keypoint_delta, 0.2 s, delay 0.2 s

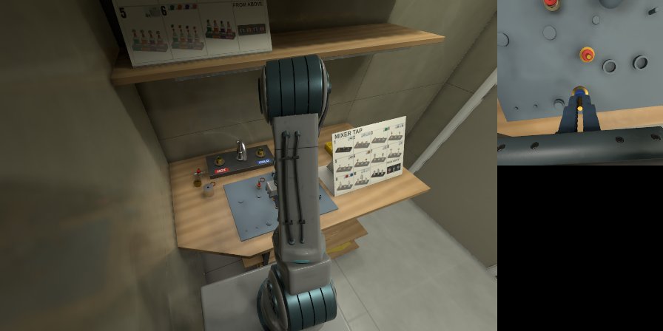R 123 677 453, 0 100 0, 96 0 29, 7. Base. Head -17 46. Camera 772, 0 72 70, 100 0 0

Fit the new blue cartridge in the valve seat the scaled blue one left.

R486452585507500502494500498 B500500500
